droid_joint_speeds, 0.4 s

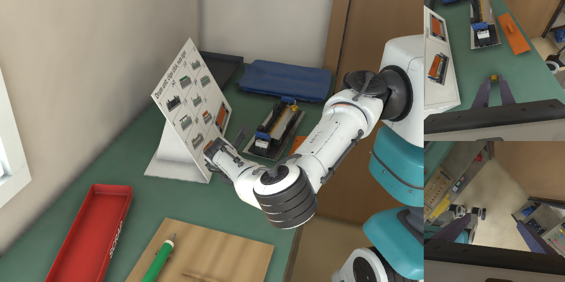R joints -2 114 35 122 -52 103 -136, 290 -331 321, 0 0 -100, 0 -100 0, 128. L joints 101 131 -127 124 106 -46 -65, 268 390 18, 48 -45 -76, -69 -73 0, 23. Torso joints 363. Base. Camera -620 752 782, 80 -24 -55, -28 -96 1

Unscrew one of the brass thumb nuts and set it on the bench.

[0.00, 0.00, 0.00, 0.00, 0.00, 0.00, 0.00, 0.00, -0.04, 0.00, 0.09, 0.04, 0.00, -0.04, 0.06, 1.00, 0.000, 0.000, 0.000, 0.000]
